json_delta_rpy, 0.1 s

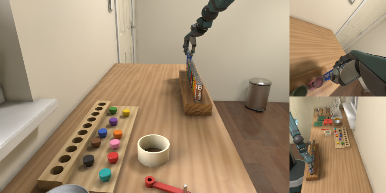R 628 -381 153, 0 0 -100, 82 -57 0, 19, tips 15 30 124, 24 64 125, 6 64 125. Base. Camera 257 750 394, 46 -80 -39, -87 -50 -1

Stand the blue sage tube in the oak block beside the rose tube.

{"arm": {"position": {"x": 0.5, "y": 0.3, "z": -6.6}, "grip": 0.04}}
